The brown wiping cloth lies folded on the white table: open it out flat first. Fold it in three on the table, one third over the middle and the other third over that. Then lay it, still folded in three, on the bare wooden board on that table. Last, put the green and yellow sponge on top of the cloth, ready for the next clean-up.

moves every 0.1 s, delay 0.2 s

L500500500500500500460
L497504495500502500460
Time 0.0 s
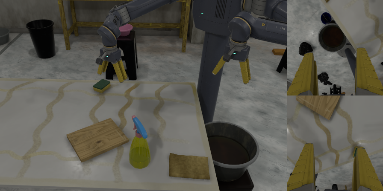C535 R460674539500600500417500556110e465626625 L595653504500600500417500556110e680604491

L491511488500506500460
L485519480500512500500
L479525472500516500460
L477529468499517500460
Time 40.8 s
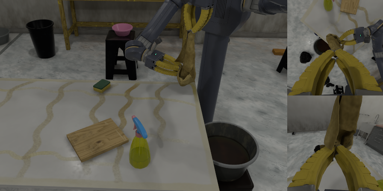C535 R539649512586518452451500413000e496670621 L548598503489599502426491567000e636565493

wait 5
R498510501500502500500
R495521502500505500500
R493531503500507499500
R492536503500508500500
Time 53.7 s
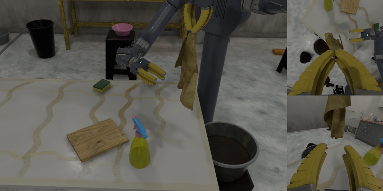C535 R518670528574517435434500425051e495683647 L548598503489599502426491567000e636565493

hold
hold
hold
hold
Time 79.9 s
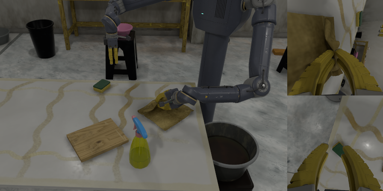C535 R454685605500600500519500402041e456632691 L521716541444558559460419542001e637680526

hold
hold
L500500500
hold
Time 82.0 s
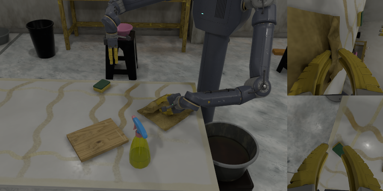C535 R454685605500600500519500402041e456632691 L523719539443557559461418541024e640681527

L509501493490500490500
L510500491488500487500
L510497490487500486500e494482483
L510494490486501487500
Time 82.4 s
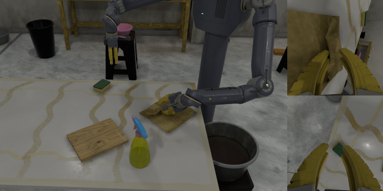C535 R454685605500600500519500402041e456632691 L526718537448566554455425548031e641678523

L510491490486501487500
L510489489486500486500
L510487489487500486500
L511486489487500487500
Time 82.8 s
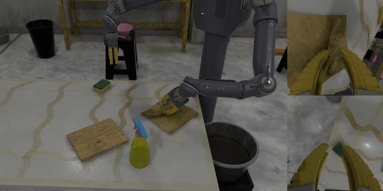C535 R454685605500600500519500402041e456632691 L530716532462584540443445561031e638670516

L511486489487500487500
L510486489487500486500
L510486489487500486500
L509486490487501487500
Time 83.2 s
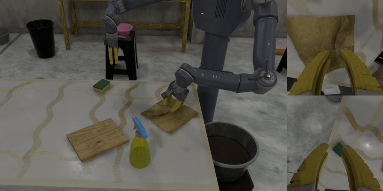C535 R454685605500600500519500402041e456632691 L535711528479595521434470569031e633659508

L508489493490501490500
L505492495493500493500
L503496497496500496500
hold
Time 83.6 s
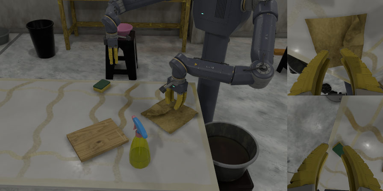C535 R454685605500600500519500402041e456632691 L538705524496600504431495572031e625648504

hold
hold
L497500501500504500488
L494501503500509500500e495506504
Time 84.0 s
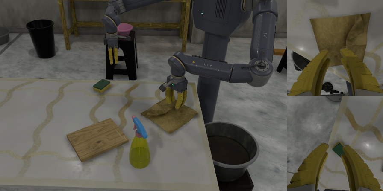C535 R454685605500600500519500402041e456632691 L539704523499600500431500572031e623645503

L492502505500514501500
L490502507501517501500
L489501507501518501500
L489502507500518501500
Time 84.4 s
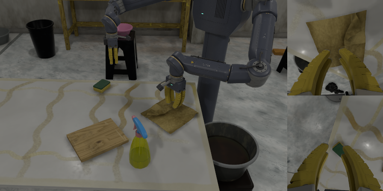C535 R454685605500600500519500402041e456632691 L537704524499600500440499580021e622647504

L489502507500519502500
L489502507500519502500
L489502507500519502500
L489502507500518502500
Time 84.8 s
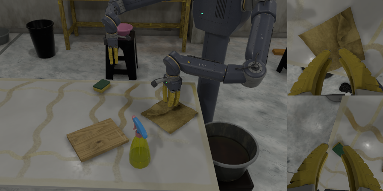C535 R454685605500600500519500402041e456632691 L533705527498600501461498592021e618649507

L488502507500518501500e491508508
L489502506500519501500
L489502507500519501500
L489502507500518502500
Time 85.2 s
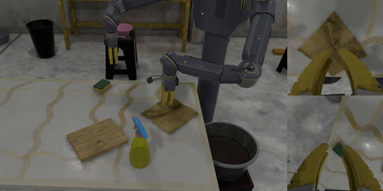C535 R454685605500600500519500402041e456632691 L528706530496600503491497600021e614652510

L489502507500518502500
L489501507500519502500
L489501507500519501500
L489502507501519501500
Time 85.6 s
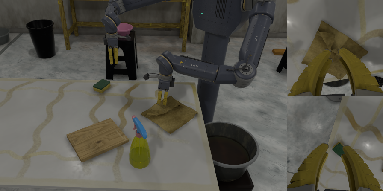C535 R454685605500600500519500402041e456632691 L523707533495600504518497598021e610654513

L488502507501518502500
L489502506500518502500e491506509
L489501507500519502500e490506510
L489502508500519501500
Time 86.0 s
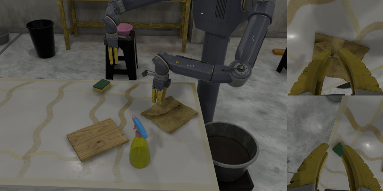C535 R454685605500600500519500402041e456631691 L518708536495600507545496589021e606655516

L489502507500518501500
L489502507500518502500
L490502506500519502500
L490503506500519502500
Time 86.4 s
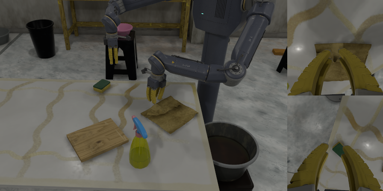C535 R454685605500600500519500402041e456632691 L514708539495599509568497574021e601656519

L491504506500518501500
L492505505500517501500
L493508504500513501500
L495512502500508501500
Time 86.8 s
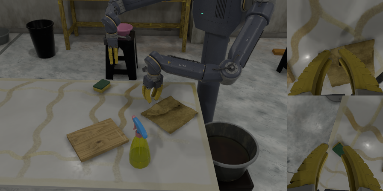C535 R454685605500600500519500402041e456631691 L509710542495599510585499552021e597657523

L497517501
L498520499
L501520496
L503518493
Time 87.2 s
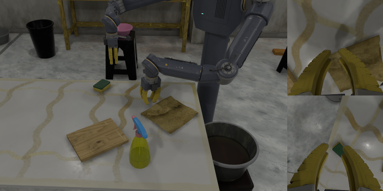C535 R454685605500600500519500402041e456631691 L507714543496599511592499540021e595659526

L506511488
L507505485
L508501482
L508500482
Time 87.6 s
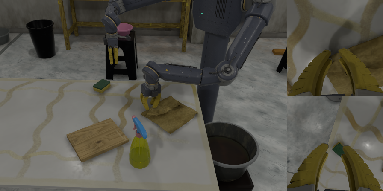C535 R454685605500600500519500402041e456632691 L508721541496599511592499540021e597662527

L509500481
L509501479
L509501479
L510500478e509501495
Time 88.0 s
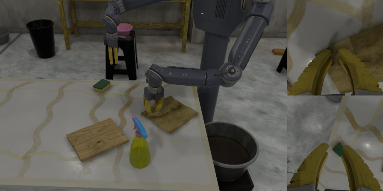C535 R454685605500600500519500402041e456632691 L512722532496599511591500540021e601661524

L510500478e509501495
L509500479
L509496479
L509490480
